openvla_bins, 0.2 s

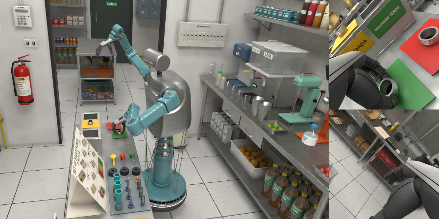R -471 -433 2148, -7 90 42, -94 8 -34, 96, tips 15 -12 123, 21 106 124, 4 106 125. L -335 166 1993, -7 90 43, 97 -4 23, 32, tips 15 -21 125, 24 -68 125, 6 -68 126. Base. Camera 1039, 8 -90 -42

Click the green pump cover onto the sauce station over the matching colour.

128 128 128 128 128 128 255 128 128 128 128 128 128 128 128 128 129 111 120 128 128 128 40 128 123 126 128 131 127 128 130 127 128 128 128
